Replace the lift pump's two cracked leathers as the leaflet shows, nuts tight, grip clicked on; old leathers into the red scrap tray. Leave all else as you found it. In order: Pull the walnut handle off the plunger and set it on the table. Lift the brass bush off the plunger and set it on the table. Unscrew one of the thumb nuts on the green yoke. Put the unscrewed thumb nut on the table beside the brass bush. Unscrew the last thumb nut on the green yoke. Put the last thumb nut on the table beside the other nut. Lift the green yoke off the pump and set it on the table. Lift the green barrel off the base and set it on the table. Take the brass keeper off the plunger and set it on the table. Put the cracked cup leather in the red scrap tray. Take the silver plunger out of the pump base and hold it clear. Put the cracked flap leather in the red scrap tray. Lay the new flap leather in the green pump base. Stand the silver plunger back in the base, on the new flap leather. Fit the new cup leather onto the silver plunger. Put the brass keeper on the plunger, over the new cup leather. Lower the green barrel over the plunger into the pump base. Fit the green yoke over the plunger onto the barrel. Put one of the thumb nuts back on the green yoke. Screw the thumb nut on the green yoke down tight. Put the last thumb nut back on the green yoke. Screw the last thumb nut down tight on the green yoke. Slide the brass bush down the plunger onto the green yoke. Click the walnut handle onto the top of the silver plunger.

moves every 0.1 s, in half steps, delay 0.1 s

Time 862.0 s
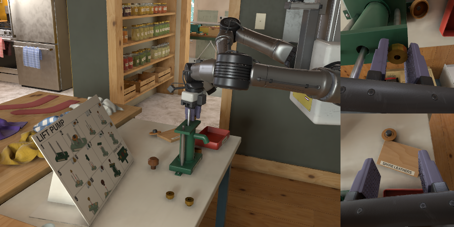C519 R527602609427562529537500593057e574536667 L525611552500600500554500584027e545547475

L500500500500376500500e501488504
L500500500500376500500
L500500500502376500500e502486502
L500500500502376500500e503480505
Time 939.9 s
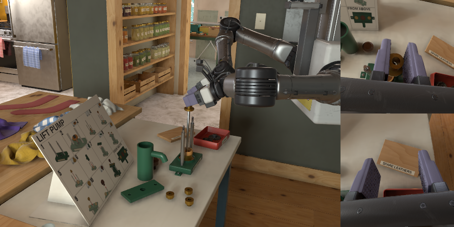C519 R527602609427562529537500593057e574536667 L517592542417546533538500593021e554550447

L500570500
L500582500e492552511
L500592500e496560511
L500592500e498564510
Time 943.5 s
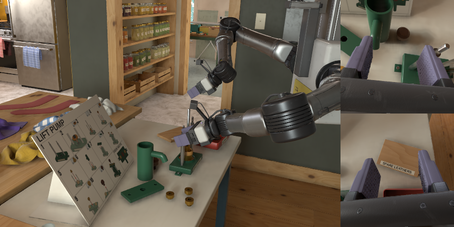C519 R527602609427562529537500593057e574536667 L509615512417546533537500593066e569562425

L401494497
L407500509
L428508513
L453514511
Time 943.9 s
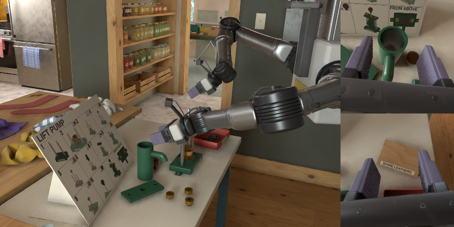C519 R527602609427562529537500593057e574536667 L489613512417546533537500593066e565560430

L478512508e484504517
Le494498509
L500500500
hold
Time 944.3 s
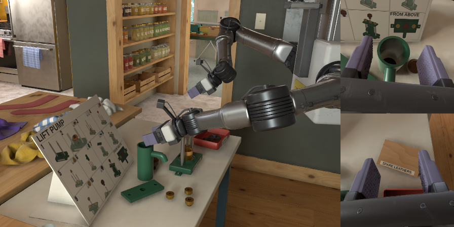C519 R527602609427562529537500593057e574536667 L485615513417545533537500593066e562560434

L498502500500502500500
L489514502
L481526505500502500500
L478534508
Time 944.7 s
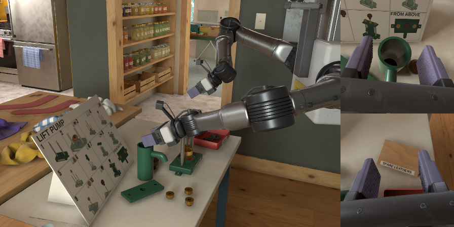C519 R527602609427562529537500593057e574536667 L483617513418546534538500593066e561561435

L478534510
L482528509
L487518506
L494510501
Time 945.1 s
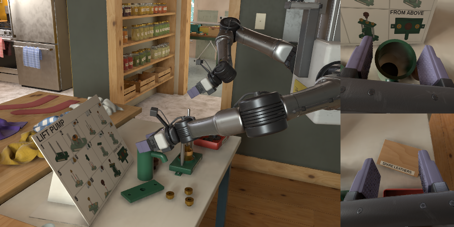C519 R527602609427562529537500593057e574536667 L479623515418545534538500592066e559566439

L498504500
hold
L500500500500500500460
L500500500500500500460
L500500500500500500460
hold
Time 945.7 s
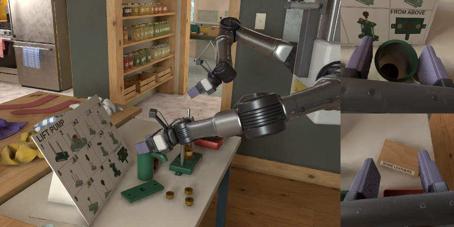C519 R527602609427562529537500593057e574536667 L478624515418545534538500592066e558567439

L500500500500500500460
L500500500500500500490
L500500500500500500490
L500500500500500500490
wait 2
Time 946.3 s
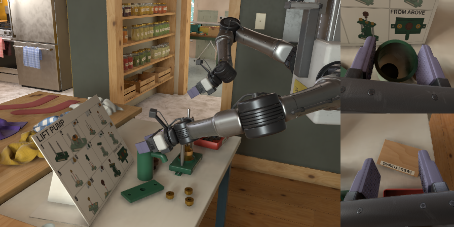C519 R527602609427562529537500593057e574536667 L478624515418545534538500592058e558567439

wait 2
L500480500
L502456500
L508426501
L517410505
L528400511
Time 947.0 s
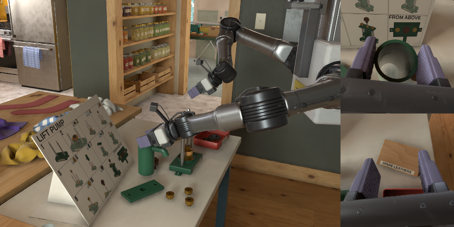C519 R527602609427562529537500593057e574536667 L479617515418546534538500592058e559561438

L538400515
L543402518e515428495
L545404523
L548406527
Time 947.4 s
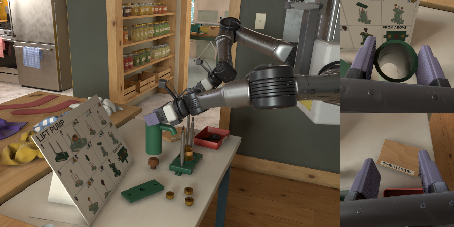C519 R527602609427562529537500593057e574536667 L487597518418546534538500593058e562546435

L551408530
L554412535
L556416539
L559422546
